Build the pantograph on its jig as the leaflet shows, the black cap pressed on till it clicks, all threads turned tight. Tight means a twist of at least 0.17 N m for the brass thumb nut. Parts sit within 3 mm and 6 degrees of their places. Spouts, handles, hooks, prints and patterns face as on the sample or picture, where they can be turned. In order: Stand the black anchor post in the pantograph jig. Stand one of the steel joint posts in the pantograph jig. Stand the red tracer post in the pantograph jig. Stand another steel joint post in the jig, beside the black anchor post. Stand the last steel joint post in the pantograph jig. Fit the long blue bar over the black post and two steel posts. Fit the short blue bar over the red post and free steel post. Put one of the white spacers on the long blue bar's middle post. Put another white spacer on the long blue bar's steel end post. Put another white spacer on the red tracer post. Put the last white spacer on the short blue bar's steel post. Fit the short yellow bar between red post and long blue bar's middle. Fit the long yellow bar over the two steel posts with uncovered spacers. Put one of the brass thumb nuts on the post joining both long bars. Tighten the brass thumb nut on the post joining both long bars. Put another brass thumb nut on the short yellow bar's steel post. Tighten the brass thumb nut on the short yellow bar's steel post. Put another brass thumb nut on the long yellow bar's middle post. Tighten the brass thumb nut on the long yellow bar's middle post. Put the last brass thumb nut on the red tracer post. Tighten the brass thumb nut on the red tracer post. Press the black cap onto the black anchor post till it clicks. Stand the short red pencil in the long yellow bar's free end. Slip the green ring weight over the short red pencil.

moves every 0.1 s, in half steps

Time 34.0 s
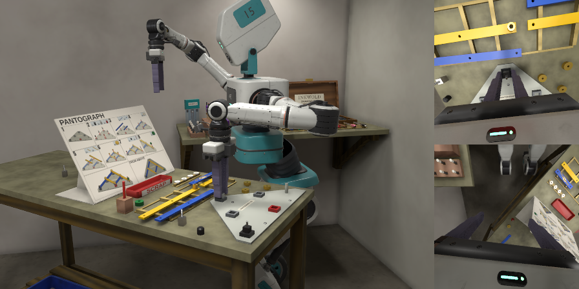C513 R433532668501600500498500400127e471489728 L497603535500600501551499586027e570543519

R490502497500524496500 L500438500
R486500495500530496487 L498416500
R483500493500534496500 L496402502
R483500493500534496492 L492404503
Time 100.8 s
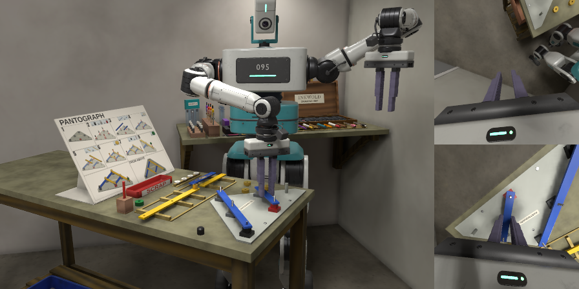C513 R531602527500600500403500476020e477518576 L624541541500600500436500577027e665471604

hold
hold
hold
hold
hold
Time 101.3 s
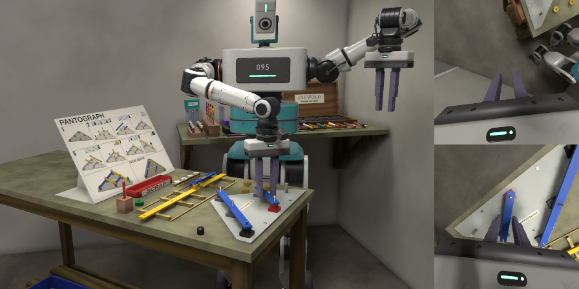C513 R531602527500600500403500476031e477518576 L624541541500600500436500577027e665472604

R500482500
R500460500
R500434500
R500414500 L498502500
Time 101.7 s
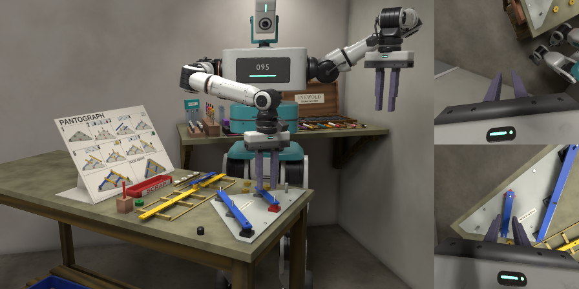C513 R531594527500600500403500476031e476514576 L624541541500600500436500577027e665472604

R500400500 L484508499500498500500
R500394500 L466514499
R500394500 L444524498500496500500
R500394500 L423534496500492500500
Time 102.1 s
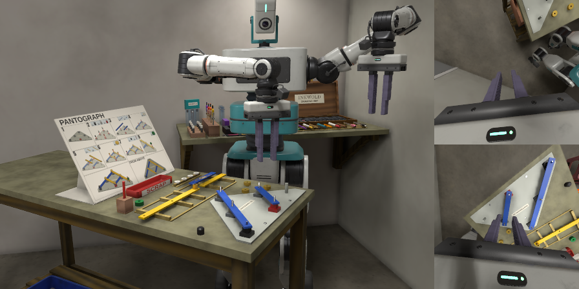C513 R531574527500600500403500476031e475502576 L618543541500600500435500576027e661468600

R500394500 L409542495500490500500
R498392500 L403544495500490500500
R496394504 L401544495498492502500e451498438
R489396509 L401544495498492502500e463524431
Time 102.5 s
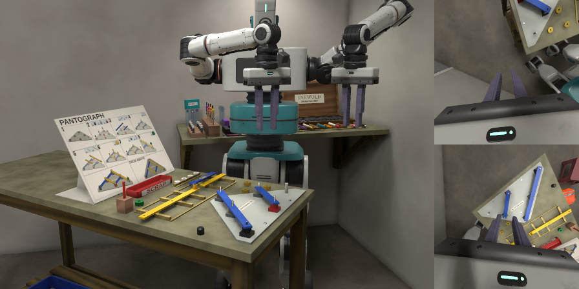C513 R531551527500600500403500476031e477491578 L599552540502600501430501571027e648463588

R472406522 L403544495498490502500e458536427
R453418538e454452526 L401544493498490502500e451536430
R434442551 L401542493500490502500e443534434
R424464558 L403542495500490502500e437536439
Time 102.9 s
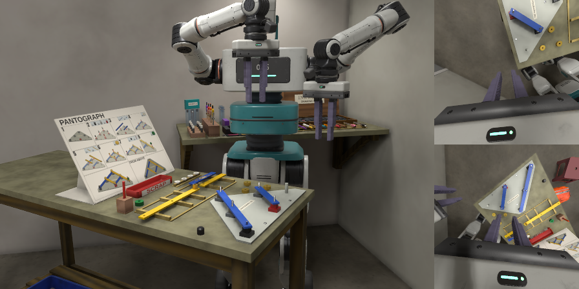C513 R522530535500600500403500476031e467481584 L575563539501600501424500565027e637470572

R422484558e409478541 L407542495498492502500e451562438
R426496558e415480547 L423534496498494502500e473594440
R449502544 L458520497e491574463
R479502520 Le501532488
